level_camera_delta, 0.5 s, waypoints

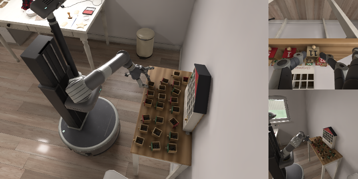R 92 1010 787, 63 77 -13, 24 -4 97, 41, tips 0 -34 176, 30 123 158, 0 31 178, -30 124 158. Base. Camera 1050, 0 81 58, 100 1 0

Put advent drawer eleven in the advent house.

R500489500500500500485t500505499i500487510m500494498r500486511
